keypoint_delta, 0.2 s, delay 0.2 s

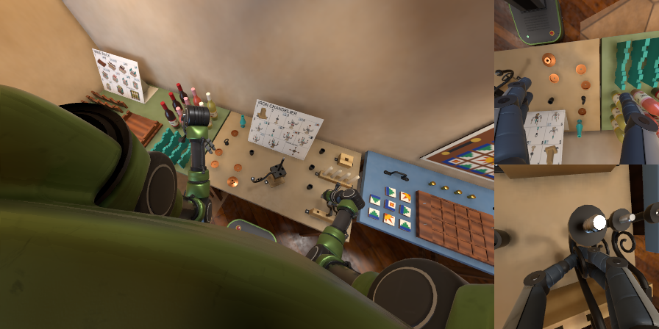R 476 956 213, 31 95 7, 85 -25 -47, 0, tips 0 -5 144, 12 6 146, -12 6 146. L -229 684 435, 3 100 -2, -82 4 56, 126, tips 0 75 145, 12 -74 147, -12 -74 147. Base. Camera 1828, 0 91 42, 100 0 0

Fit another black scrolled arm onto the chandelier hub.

R500486500500500500500500500t500518490i500482491m500484492 L500500500500500500500500500 B500500500
